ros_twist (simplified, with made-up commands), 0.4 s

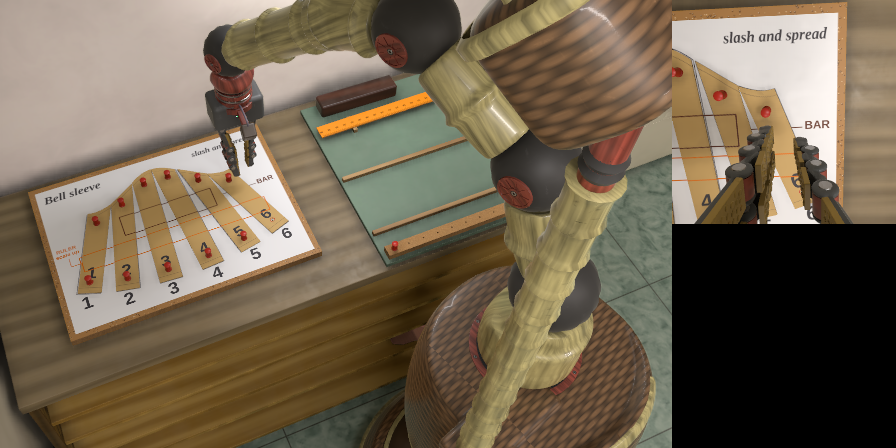R 648 112 102, 1 0 -100, -29 -96 0, 19. Base. Camera -182 636 1291, 42 -39 -82, -66 -75 3

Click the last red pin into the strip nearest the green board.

twist: {linear: {x: -0.216, y: -0.087, z: 0.034}, angular: {x: 0.00, y: 0.00, z: 0.00}}
gripper: {position: 0.019}
cmd_vel: {linear: {x: 0.000, y: 0.000}, angular: {z: 0.000}}
